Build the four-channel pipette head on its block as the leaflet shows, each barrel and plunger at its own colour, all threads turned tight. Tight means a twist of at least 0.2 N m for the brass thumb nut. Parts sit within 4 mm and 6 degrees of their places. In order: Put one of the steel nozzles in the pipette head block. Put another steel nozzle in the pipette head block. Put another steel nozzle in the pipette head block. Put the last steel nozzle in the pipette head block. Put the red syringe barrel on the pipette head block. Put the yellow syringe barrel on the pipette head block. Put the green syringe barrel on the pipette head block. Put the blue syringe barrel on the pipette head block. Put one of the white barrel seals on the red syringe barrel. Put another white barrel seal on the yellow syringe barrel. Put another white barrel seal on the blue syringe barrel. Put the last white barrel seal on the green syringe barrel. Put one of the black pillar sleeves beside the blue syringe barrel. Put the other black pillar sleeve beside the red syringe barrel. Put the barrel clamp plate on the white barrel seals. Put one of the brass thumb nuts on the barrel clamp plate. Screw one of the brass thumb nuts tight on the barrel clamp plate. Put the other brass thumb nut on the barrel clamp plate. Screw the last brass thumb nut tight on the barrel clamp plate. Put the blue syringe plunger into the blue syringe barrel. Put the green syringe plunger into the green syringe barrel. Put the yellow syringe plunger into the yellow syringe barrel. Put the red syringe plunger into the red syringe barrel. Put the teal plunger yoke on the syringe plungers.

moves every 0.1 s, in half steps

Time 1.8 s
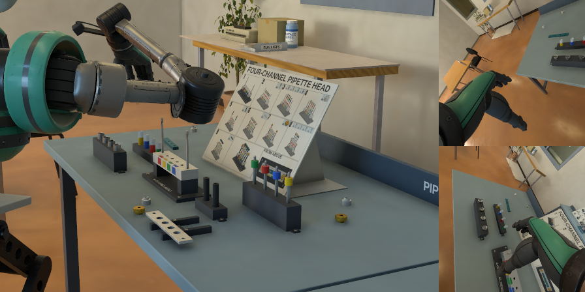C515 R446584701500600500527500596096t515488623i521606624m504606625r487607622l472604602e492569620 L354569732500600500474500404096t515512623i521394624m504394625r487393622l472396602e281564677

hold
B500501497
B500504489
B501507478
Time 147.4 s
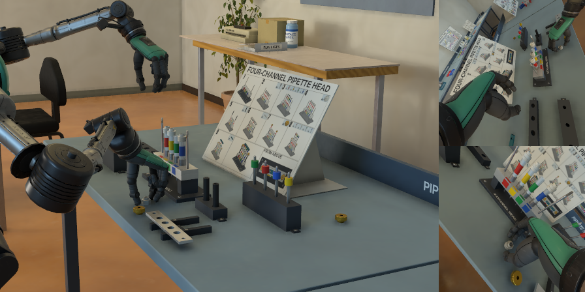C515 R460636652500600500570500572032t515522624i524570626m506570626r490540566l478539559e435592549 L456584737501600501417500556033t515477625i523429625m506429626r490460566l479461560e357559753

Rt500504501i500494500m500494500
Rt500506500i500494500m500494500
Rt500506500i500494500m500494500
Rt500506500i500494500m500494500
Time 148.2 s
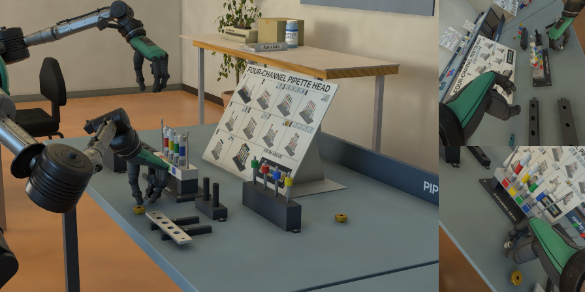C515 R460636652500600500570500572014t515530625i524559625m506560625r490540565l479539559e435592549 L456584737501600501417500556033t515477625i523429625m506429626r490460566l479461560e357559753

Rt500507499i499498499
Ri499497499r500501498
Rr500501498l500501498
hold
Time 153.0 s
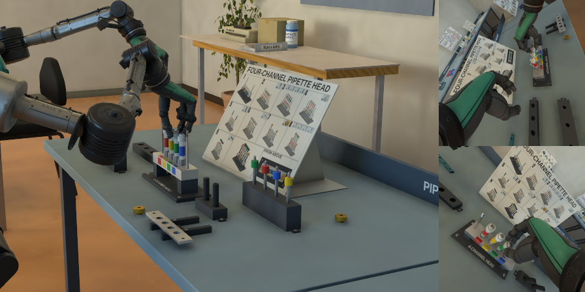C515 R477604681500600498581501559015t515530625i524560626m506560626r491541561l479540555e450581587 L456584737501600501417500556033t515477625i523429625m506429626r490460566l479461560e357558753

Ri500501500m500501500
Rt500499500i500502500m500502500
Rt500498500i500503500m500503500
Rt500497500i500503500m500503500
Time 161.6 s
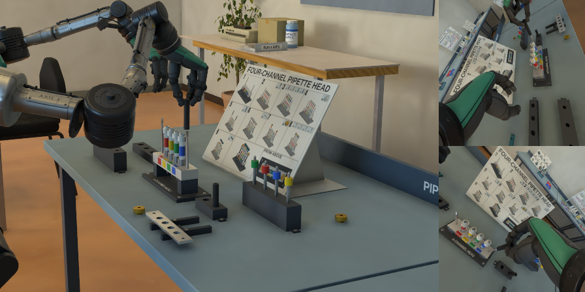C515 R485582667500600496581502558008t515533624i524555625m507557625r490541563l479539556e453571579 L456584737501600501417500556033t515477625i523429625m506429626r490460566l479461560e357558753

R500510500
R500506500
hold
hold
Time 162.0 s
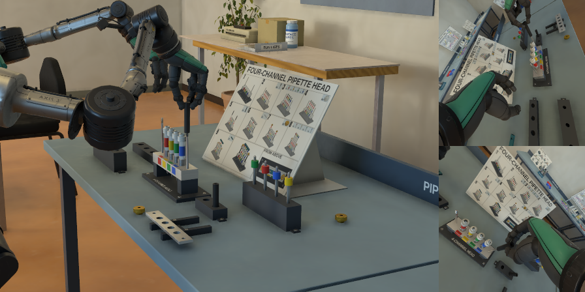C515 R485583667500600496581502558008t515533623i524555625m507557625r490541562l479539556e453572579 L456584737501600501417500556033t515477625i523429625m506429626r490460566l479461560e357558753

hold
R500516500
R500536500
R500552500
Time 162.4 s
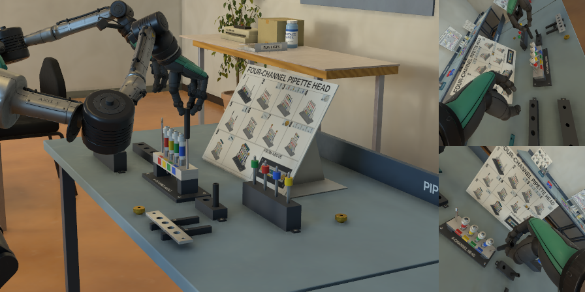C515 R485588667500600496581502558008t515533623i524555625m507557625r490541562l479539556e452574578 L456584737501600501417500556033t515477625i523429625m506429626r490460566l479461560e357558753

R500556500
R501558498e494520484
R500556500
R500548500
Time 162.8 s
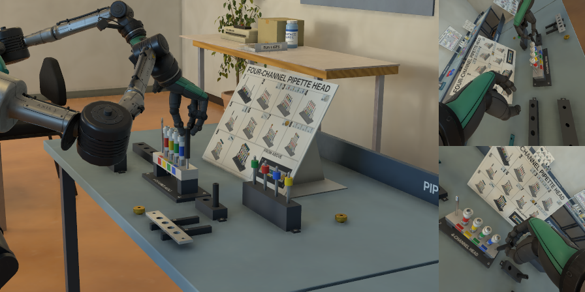C515 R485600667500600496581502558008t515532623i524554625m507557625r490541562l479539556e451579575 L456584737500600501417500556033t515477625i523429625m506429626r490460566l479461560e357559753

R500536500
R500526500
R500516500
R500508500
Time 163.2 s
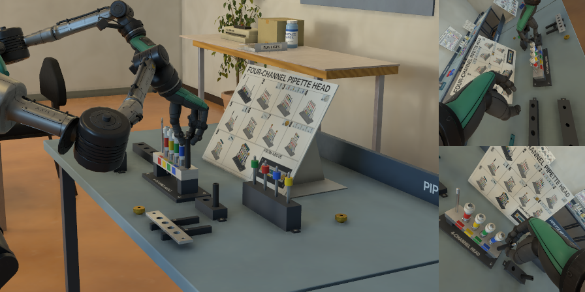C515 R485605667500600496581502558008t515532623i523554625m507556625r490541562l479539556e450581574 L456584737501600501417500556033t515477625i523429625m506429626r490460566l479461560e357559753

hold
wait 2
Rt500501500
Rt501500500m500499500
Rt500499500i500501500m500501500
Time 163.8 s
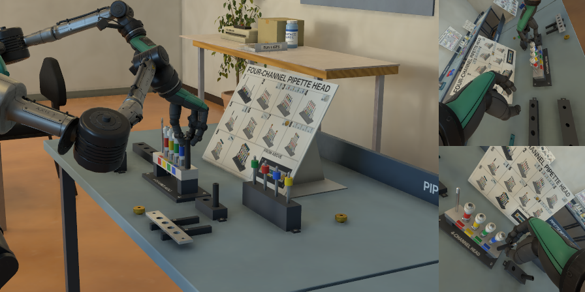C515 R485605667500600496581502558008t515532624i523554625m507556625r490541562l479539556e450581574 L456584737501600501417500556033t515477625i523429625m506429626r490460566l479461560e357559753

Rt500498500i500502500m500502500
Rt500498500i500503500m500503500
Rt500497500i500504500m500504500
Rt500493500i500511500m500510500r500500502l500500501
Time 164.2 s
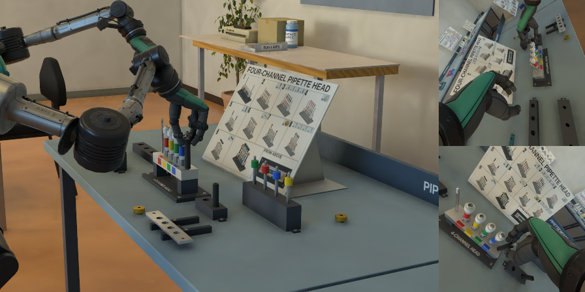C515 R485605667500600496581502558013t515530624i523557625m507559625r490541562l479539556e450581574 L456584737501600501417500556033t515477625i523429625m506429626r490460566l479461560e357559753

Rt500495500l500500502
Rt500498500i500508500
Ri500503501r500500502l500500502
R500488500t500501501
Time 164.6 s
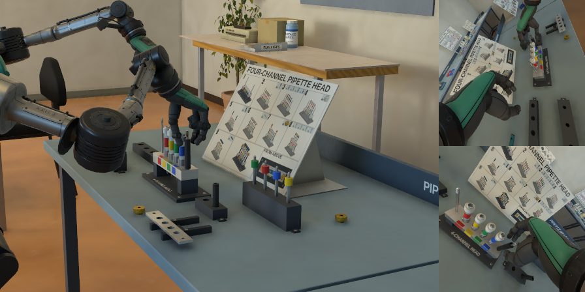C515 R485605667500600496581502558028t515525624i523568625m507568625r491541565l479539558e450581574 L456584737501600501417500556033t515477625i523429625m506429626r490460566l479461560e357559753

R500468500
R502454490
R510452474500502500500
R521472450500506500500
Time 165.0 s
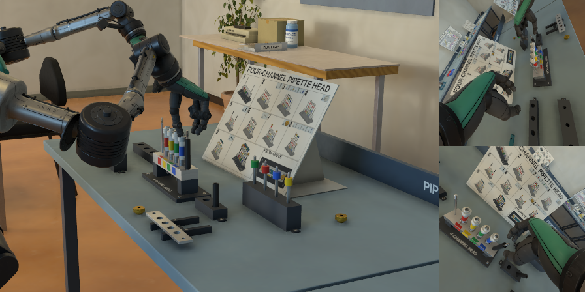C515 R486598665500600496582502558027t515526625i523568626m507568625r491541566l479539559e450578573 L456584737501600500417500556033t515477625i523429625m506429626r490460566l479461560e357559753

R530506428502510501500
R537534414502512501500
R540542408503512499500e472504417
R539540410503512499500e468498420
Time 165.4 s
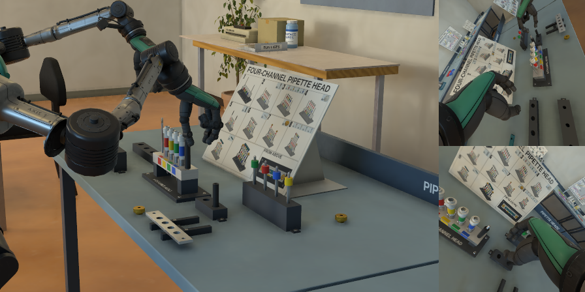C515 R492601651500600497585502552027t515526625i523568626m507568625r491541566l479539559e447579559 L456584737501600500417500556033t515477625i523429625m506429626r490460566l479461560e357559753

R538538412503512499500e467496428
R532540425502510501500
R527546442502508501500
R517550464
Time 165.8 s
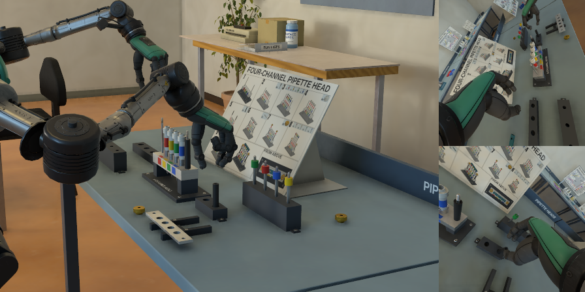C515 R500611632500600499589501545027t515526625i523568626m507568625r491541566l479539559e440579547 L455584737501600500417500556033t515477625i523429625m506429626r490460566l479461560e357559753

R507550484
R501544498
R499536502
R500524500
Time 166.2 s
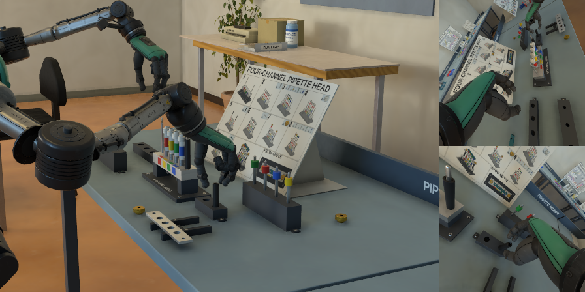C515 R501620630500600499590501545027t515526625i523568626m507568625r491541566l479539559e438581545 L456584737501600500417500556033t515477625i523429625m506429626r490460566l479461560e357559753

hold
hold
hold
Rt500506500i500494500m500496501
hold
